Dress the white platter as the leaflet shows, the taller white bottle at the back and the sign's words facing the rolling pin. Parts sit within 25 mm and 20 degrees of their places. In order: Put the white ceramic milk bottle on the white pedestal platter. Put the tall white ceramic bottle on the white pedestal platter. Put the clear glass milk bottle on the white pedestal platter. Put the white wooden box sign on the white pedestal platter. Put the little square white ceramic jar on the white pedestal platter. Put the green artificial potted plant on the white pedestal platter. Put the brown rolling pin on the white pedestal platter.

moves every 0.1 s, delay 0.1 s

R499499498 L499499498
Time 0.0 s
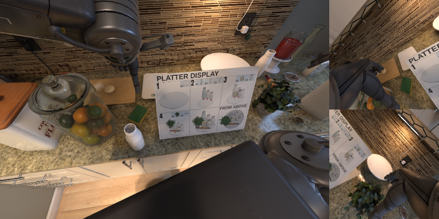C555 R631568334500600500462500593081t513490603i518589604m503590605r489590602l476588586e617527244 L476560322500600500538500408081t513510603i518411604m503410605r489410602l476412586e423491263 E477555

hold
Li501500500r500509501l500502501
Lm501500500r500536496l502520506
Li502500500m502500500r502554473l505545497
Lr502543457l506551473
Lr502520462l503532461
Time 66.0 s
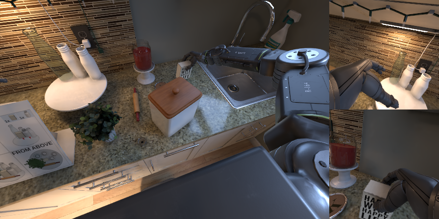C555 R530612406445583508478476594040t512509605i520562605m506562606r492536547l482535543e591551319 L369564331544561566581505442074t512504605i520417606m505417606r492466555l482468550e371546212 E481555

R523494474500523500500e515462487
R525491476500524500500t503523496e515468485
R526488479500524500500e517479483
R527482480499524499500e521487479
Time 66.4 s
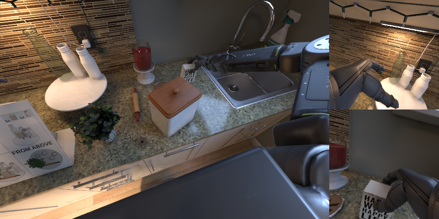C555 R538610399449583523503475597040t513509605i520562605m506562606r492536547l482535543e597540313 L369564331544561566581505442074t512504605i520417606m505417606r492466555l482468550e371546213 E481555

R527475480499524499500e524495476
R526467482499520499500e526500473
R524461485499515500500e525503472
R521458489e523507473
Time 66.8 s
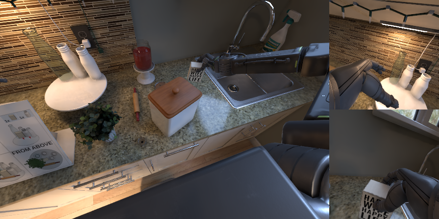C555 R547602393457583535528475593040t514509605i520562605m506562606r492536547l482535543e606539304 L368563331544561566581505442074t512504605i520417606m505417606r492466555l482468550e371546213 E481555

R517458493e520509475
R514462496500499500500e515512481
R511466497500497500500e511509485
R509471498500496500500e508507489
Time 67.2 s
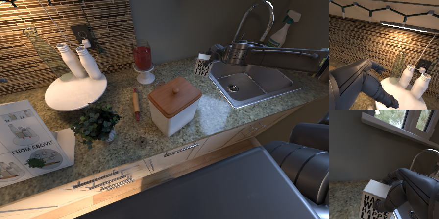C555 R552589391458583536532476592040t514509605i520562605m506562606r492536547l482535543e612542297 L368563331544561566581505442074t512504605i520417606m505417606r492466555l482468550e371545213 E481555

R507475499e505505493
R504483499500498500500e502503497
R502490499e501500498
hold
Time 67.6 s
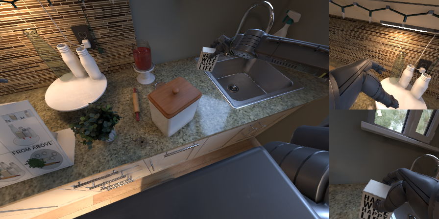C555 R554582391457583535529477593040t514509605i520562605m506562606r492536547l482535543e613544295 L368564331544561566581505442074t512504605i520417606m505417606r492466555l482468550e371546213 E481555

hold
hold
hold
Rt501524495 B500501502
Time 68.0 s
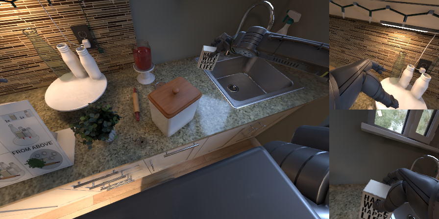C555 R554581391457583535529476593040t514509605i520562605m506562606r492536547l482535543e613544294 L368563331544561566581505442074t512504605i520417606m505417606r492466555l482468550e371546213 E481555

B499508511
B497519527
B495529543
B493538556
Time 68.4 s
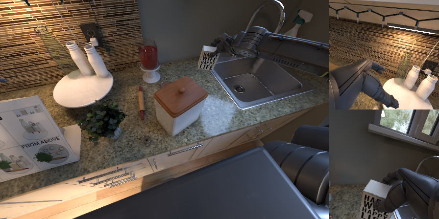C555 R553582390456583534529477593040t513510604i520562605m506562606r492536547l482535543e611544293 L368563330543562566581506442074t512504605i520417606m505417606r492466555l482468550e369546211 E481555

R495496496501500499500 B492544564
B491547568
B491546567
B492542562
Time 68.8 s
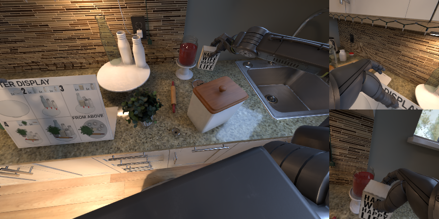C555 R555581391457583535529476593040t513510604i520562605m506562606r492536547l482535543e615544294 L369564331544561566581505442074t512504605i520417606m505417606r492466555l482468550e372546212 E481555

B494535552
B496526539
R504501501 L505499502500500501500 B498515522
L505498502 B500507510
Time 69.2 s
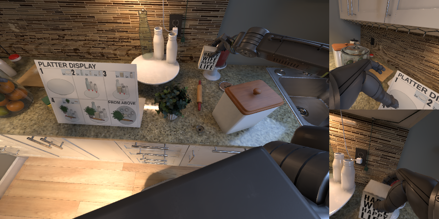C555 R555580391458583535529476593040t513510604i520562605m506562606r492536547l482535543e615544295 L369564331544561566581505442074t512504605i520417606m505417606r492466555l482468550e373546214 E481555

B505508514
B511516529
B516525545
B520533557
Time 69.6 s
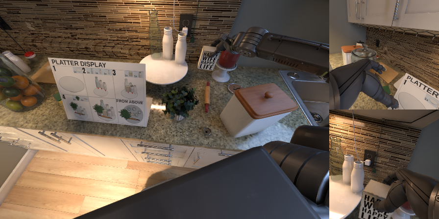C555 R553582391456583535529476593040t513510604i520562605m506562606r492536547l482535543e610543295 L367562331543562566581507442074t512504605i520417606m505417606r492466555l482468550e367545213 E481555

L490504497 B522538566
B523540569
B522538567
B520534561
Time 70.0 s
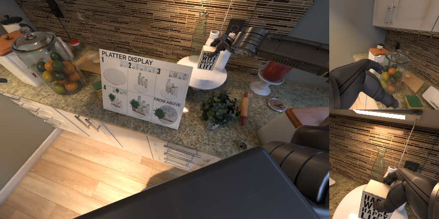C555 R555581391457583535529476593040t513510604i520562605m506562606r492536547l482535543e615544294 L369564331543561566581506442074t512504605i520417606m505417606r492466555l482468550e372546212 E481555

B517528550
B513521536
B507511520
hold
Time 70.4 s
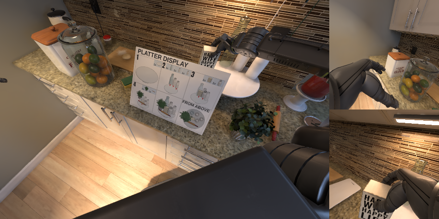C555 R555581391458584535529476593040t513510604i520562605m506562606r492536547l482535543e616544294 L369564331544561566581505442074t512504605i520417606m505417606r492466555l482468550e373546212 E481555

hold
hold
hold
hold
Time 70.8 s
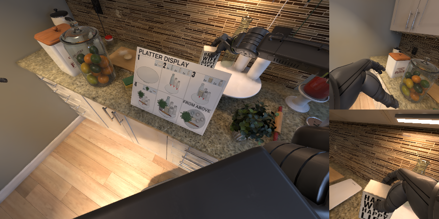C555 R554581391457583535529476593040t513510604i520562605m506562606r492536547l482535543e612544295 L368563331543561566581506442074t512504605i520417606m505417606r492466555l482468550e370546213 E481555

hold
hold
hold
hold
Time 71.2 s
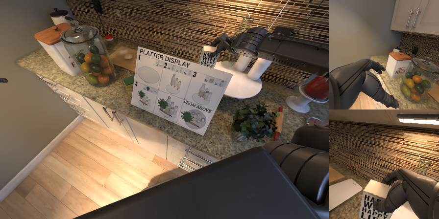C555 R554581391457583535529476593040t513510604i520562605m506562606r492536547l482535543e613544294 L368564331543561566581506442074t512504605i520417606m505417606r492466555l482468550e371546213 E481555

hold
hold
hold
R509498498500501500500
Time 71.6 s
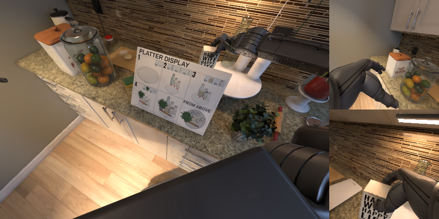C555 R554581391457583535529476593040t513510604i520562605m506562606r492536547l482535543e613544294 L368564331543561566581506442074t512504605i520417606m505417606r492466555l482468550e371546213 E481555

R520498496500503500500
R534502495500508500500
R544508494500514500500
R550512495499517500500
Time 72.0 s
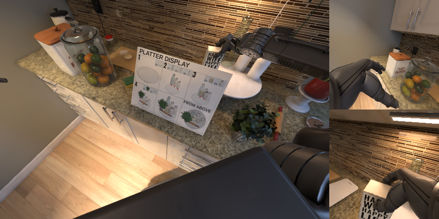C555 R563582390460583538536476590040t513510604i520562605m506562606r492536547l482535543e616547290 L368563331543561566581506442074t512504605i520417606m505417606r492466555l482468550e371546213 E481555

R552513496499518499500
R550512499499516499500
R546511502499512499500
R541512505499508500500
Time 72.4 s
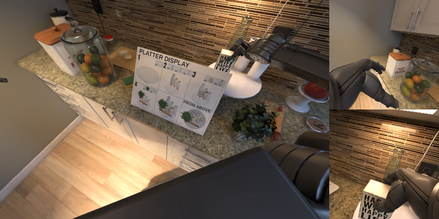C555 R582587390468584544552477582040t513510604i520562605m506562606r492536547l482535543e618552285 L368564331543561566581506442074t512504605i520417606m505417606r492466555l482468550e371546213 E481555

R535513507499506500500
R529514508
R522514509
R516514507
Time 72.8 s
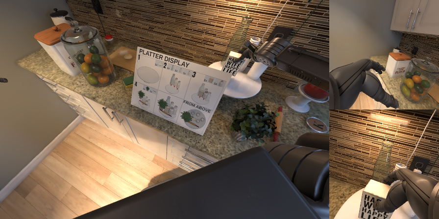C555 R591592393470584544555478580040t513510604i520562605m506562606r492536547l482535543e618552284 L368564331543561566581506442074t512504605i520417606m505417606r492466555l482468550e371546213 E481555

R510512504
R506508501
R502503500
hold
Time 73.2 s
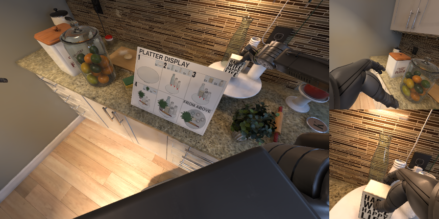C555 R593595394470584544555478580040t513510604i520562605m506562606r492536547l482535543e618552285 L368564331543561566581506442074t512504605i520417606m505417606r492466555l482468550e371546213 E481555

hold
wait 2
R502502501500498500500
R504505504500496500500
R504509504500495500500
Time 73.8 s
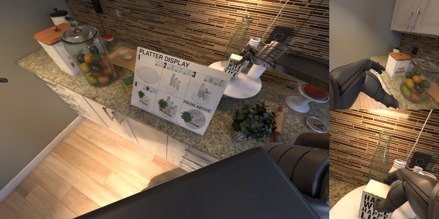C555 R593595395469584544555478581040t513510604i520562605m506562606r492536547l482535543e618551286 L368564331543561566581506442074t512504605i520417606m505417606r492466555l482468550e371546213 E481555

R503511503500495500500
R502510501
R501507499
R500504498
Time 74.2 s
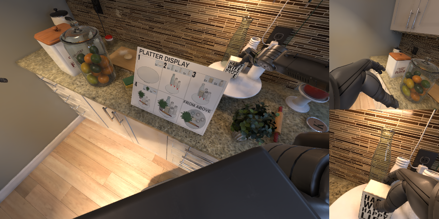C555 R594599396467584542551478583040t513510604i520562605m506562606r492536547l482535543e617551287 L368564331543561566581506442074t512504605i520417606m505417606r492466555l482468550e371546213 E481555

hold
hold
hold
hold
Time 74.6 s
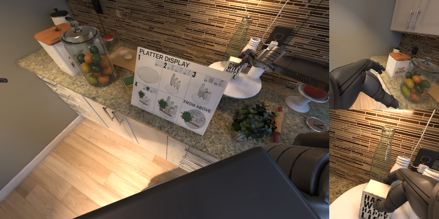C555 R594599396467585542550478583040t513510604i520563605m506562606r492536547l482535543e617551287 L368564331543561566581506442074t512504605i520417606m505417606r492466555l482468550e371546213 E481555

Rt500512499i500495499m500494498
Rt499500500i500499500m500499500
Rt500499500i500501500m500501500
Rt500499500i500501500m500501500
Rt500499500i500502500m500502500
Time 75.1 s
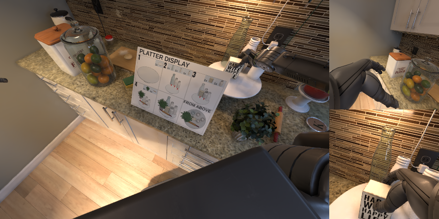C555 R594599396467585542550478583044t513508604i520564605m506564606r492536547l482535543e617551287 L368564331543561566581506442074t512504605i520417606m505417606r492466555l482468550e371546213 E481555

Rt500498500i500503500m500502500
Rt500493500i500509500m500510500r500499503l500499502
Rt500489500i500514500m500515499r500499504l501498503
Rt500489500i499514500m499515499r500498508l500499503
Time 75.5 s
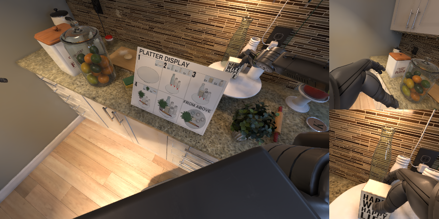C555 R594600396467585542550478583055t513503605i521571605m506571606r492535548l482534544e617551287 L368563331543561566581506442074t512504605i520417606m505417606r492466555l482468550e371546213 E481555

Rt499495500r500499507
Rr499500506l500500501
Ri500501500m500501500r499500506l500500501
R501498499l500500501
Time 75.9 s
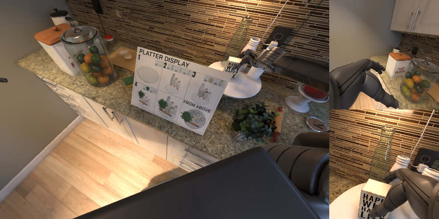C555 R594599396467585542551478583074t512496605i520582605m505582605r491534555l482533546e617551288 L368563331543561566581506442074t512504605i520417606m505417606r492466555l482468550e371546213 E481555

R504492497r500500505l500500501
R506482493501500500500l500500501
R507471487503500500500r500500501l501500501e508505480
R503465479506499499500r501499498l501500501e510508473
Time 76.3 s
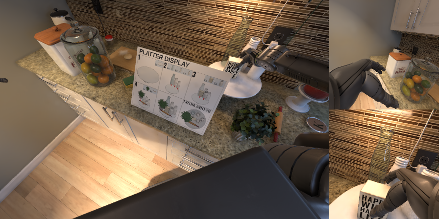C555 R596596395467584543551477583074t512496605i520582605m505583605r491534560l481533548e619552283 L368564331543561566581506442074t512504605i520417606m505417606r492466555l482468550e371545213 E481555

R496463472510497499500r501499497l500500501e511510466
R497469471509498499500r500500498l500500501
R507476476503499500500r500501497l500499502
R517483487496501501500r500501498
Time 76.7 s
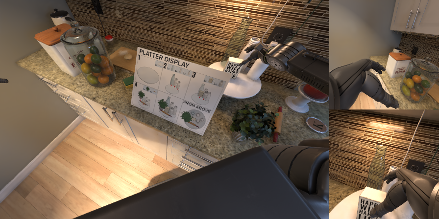C555 R595585387468581549549470582074t512496605i520582605m505583605r492533557l482533549e622556274 L368564331543561566581506442074t512504605i520417606m505417606r492466555l482468550e371546213 E481555

R521488500491502501500
R517491506492501501500
R509494506495501500500
hold
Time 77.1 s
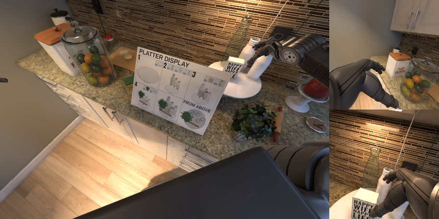C555 R601581386467584543550477583074t512496605i520582605m505583605r492534556l482532550e621554274 L368564331543561566581506442074t512504605i520417606m505417606r492466555l482468550e371546213 E481555

hold
R500499498500500500500
hold
hold
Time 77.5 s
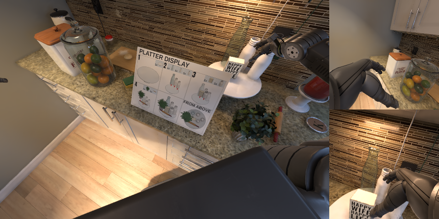C555 R602581387468584543550477583074t512496605i520582605m505583605r492534555l482532550e621554275 L368564331543561566581506442074t512504605i520417606m505417606r492466555l482468550e371546213 E481555

hold
R500499499 B501502498
B502507495
B502512491
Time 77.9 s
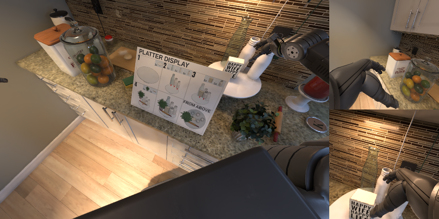C555 R601581387467584542551478583074t512496605i520582605m505583605r492534556l482532550e621554275 L368563331543561566581506442074t512504605i520417606m505417606r492466555l482468550e371546213 E481555

B503517488
B505521485
B507526481
B508531477
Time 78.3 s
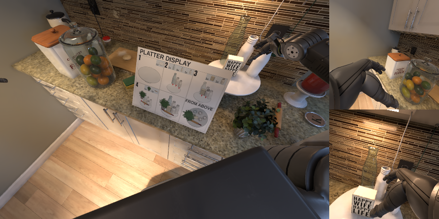C555 R601581387467584543551477583074t512496605i520582605m505583605r492534555l482532550e621554275 L368563331543561566581506442074t512504605i520417606m505417606r492466555l482468550e370546213 E481555

B509535474
B509539472
B510543469
B512547465
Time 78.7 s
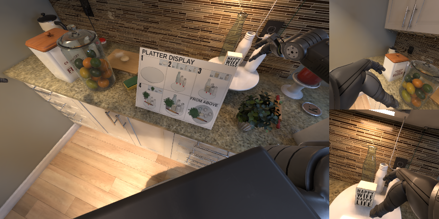C555 R601581387467584542551478583074t512496605i520582605m505583605r492534555l482532550e621554275 L368563331543561566581506442074t512504605i520417606m505417606r492466555l482468550e370546213 E481555

B513550462
B514553460
B515557458
B516560456
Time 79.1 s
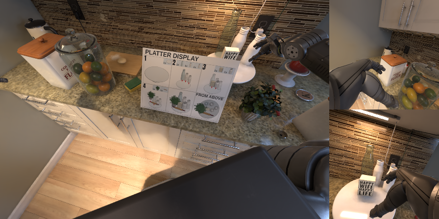C555 R601581387467584543550478583074t512496605i520582605m505583605r492534555l482532550e621554275 L368563331543561566581506442074t512504605i520417606m505417606r492466555l482468550e370546213 E481555

B517562454
B517564452
B518566451
B519568450
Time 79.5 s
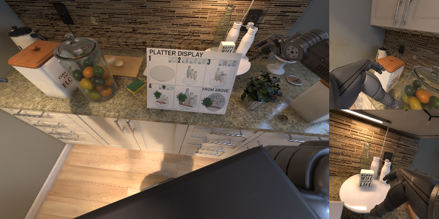C555 R601581387467584543550477583074t512496605i520582605m505583605r492534555l482532550e624554278 L368563331543561566581506442074t512504605i520417606m505417606r492466555l482468550e375546212 E481555

B519569449
B519570448
B519571447
B520572447
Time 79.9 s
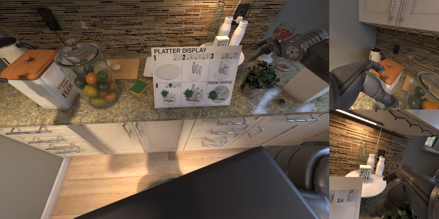C555 R602581387468584543550477583074t512496605i520582605m505583605r492534555l482532550e624554278 L368564331543561566581506442074t512504605i520417606m505417606r492466555l482468550e375546211 E481555

B520572447
B519571447
B519570447
B519569448
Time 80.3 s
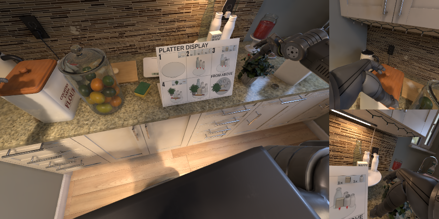C555 R602581387468584543550477583074t512496605i520582605m505583605r492534555l482532550e622554275 L368564331543561566581506442074t512504605i520417606m505417606r492466555l482468550e371546214 E481555

B519568449
B518567451
B517565452
B517563454
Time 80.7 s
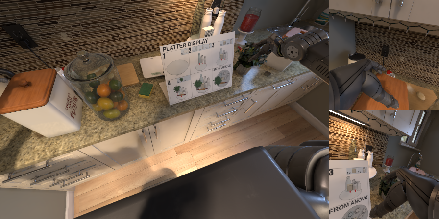C555 R602581387468584543550477583074t512496605i520582605m505583605r492534555l482532550e622554275 L368564331543561566581506442074t512504605i520417606m505417606r492466555l482468550e371546213 E481555

B516560455
B515557457
B514554460
B513551463
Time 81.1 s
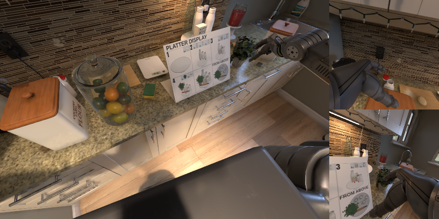C555 R602581387468584543550477583074t512496605i520582605m505583605r492534555l482532550e622554275 L368564331543561566581506442074t512504605i520417606m505417606r492466555l482468550e371546213 E481555

B512548465
B511544467
B510540470
B509536474
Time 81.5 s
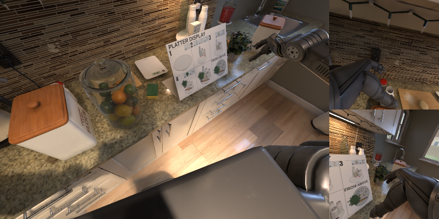C555 R602581387468584543550477583074t512496605i520582605m505583605r492534555l482532550e623554276 L368564331543561566581506442074t512504605i520417606m505417606r492466555l482468550e374546212 E481555

B508531477
B507527480
B505522483
B504518487
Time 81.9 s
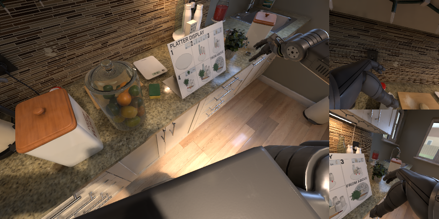C555 R602581387468585543550477583074t512496605i520582605m505583605r492534555l482532550e622554275 L368564331543561566581506442074t512504605i520417606m505417606r492466555l482468550e371546213 E481555

B503513491
B502508494
hold
hold
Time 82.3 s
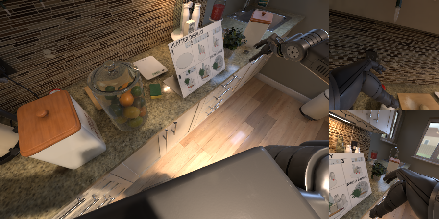C555 R602581387468585543550477583074t512496605i520582605m505583605r492534555l482532550e622554275 L369564331543561566581506442074t512504605i520417606m505417606r492466555l482468550e372546213 E481555

hold
hold
hold
hold
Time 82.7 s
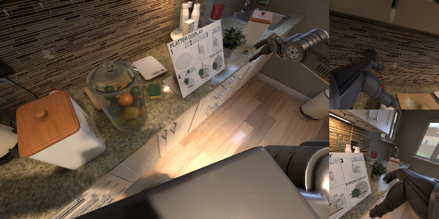C555 R602581387468584543550477583074t512496605i520582605m505583605r492534555l482532550e621554275 L368564331543561566581506442074t512504605i520417606m505417606r492466555l482468550e371546213 E481555

R499501499 L499502499
R500508499e500509501 L500508499e500509501
R501517499e500518501 L501517499e500518501
R501525499e500527500 L501524499e500526501
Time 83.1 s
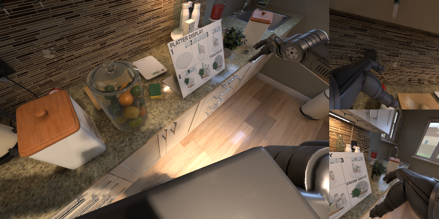C555 R602581387468584543551477583074t512496605i520582605m505583605r492534555l482532550e621554275 L368564331543561566581506442074t512504605i520417606m505417606r492466555l482468550e371545213 E481555

R500526499e500528500 L500527499e500528501
R500522499e500524500 L500523499e500524500
R500514498e500515500 L500514498e500515499
R500506498 Le500507500
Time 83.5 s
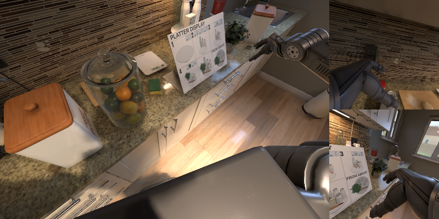C555 R602581387468585543550477583074t512496605i520582605m505583605r492534555l482532550e621554275 L368563331543561566581506442074t512504605i520417606m505417606r492466555l482468550e371545213 E481555

hold
hold
hold
hold
E514500
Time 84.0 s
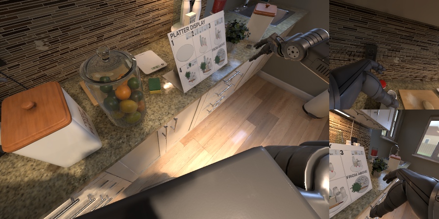C555 R602581387468584543550477583074t512496605i520582605m505583605r492534555l482532550e621554275 L368563331543561566581506442074t512504605i520417606m505417606r492466555l482468550e371545213 E481555

L500500499 E541500
E576500
E604500
E616500
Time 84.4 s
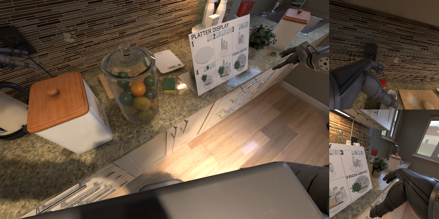C555 R637581355480584549570477568074t512496605i520582605m505583605r492534555l482532550e627554242 L397563361559561553563506423074t512504605i520417606m505417606r492466555l482468550e369545246 E496555

E608500
E583500
hold
hold
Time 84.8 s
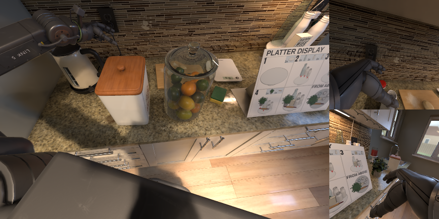C555 R673581293500584553591477535074t512496605i520582605m505583605r492534555l482532550e620554192 L454563390575561526529506404074t512504605i520417606m505417606r492466555l482468550e384545295 E519555

hold
hold
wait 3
L507499504497503501500t500503500i500497500m500497500
L515500509495507503500
